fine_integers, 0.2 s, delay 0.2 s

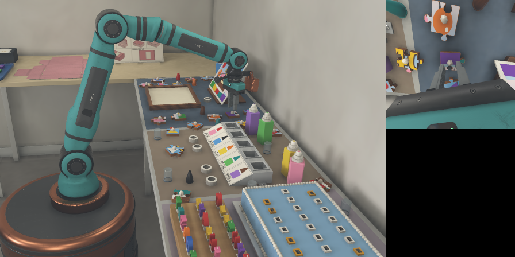R 735 -233 50, 0 0 -100, 6 100 0, 27. Base. Camera -400 -1533 710, 52 74 -41, 82 -57 2
73544,-23320,4955,973,31391,-29,2654,0,0,0

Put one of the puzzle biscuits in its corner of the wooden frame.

73553,-23426,2834,973,31388,-31,2654,-10,22,0
